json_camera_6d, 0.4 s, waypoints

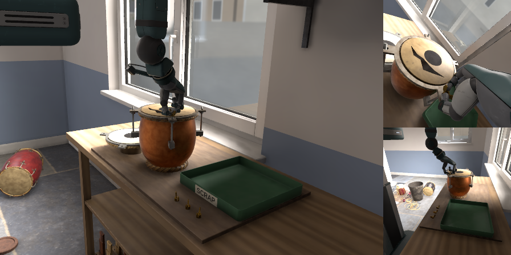R -59 -34 1011, -4 95 30, 59 -22 77, 2, tips 18 34 106, 19 57 108, 7 44 63. Camera 1274, 4 -95 -30
{"arm": {"position": [-0.059, -0.034, 1.011], "rotation": [-0.803, -0.207, 0.559, 0.594, -0.217, 0.774], "gripper": 0.002, "thumb": [0.018, 0.034, 0.106], "index": [0.019, 0.057, 0.108], "middle": [0.007, 0.044, 0.063]}}

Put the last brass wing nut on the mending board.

{"arm": {"position": [-0.058, -0.057, 1.004], "rotation": [-0.794, -0.206, 0.571, 0.606, -0.211, 0.767], "gripper": 0.000, "thumb": [0.018, 0.036, 0.105], "index": [0.019, 0.053, 0.106], "middle": [0.007, 0.044, 0.063]}}
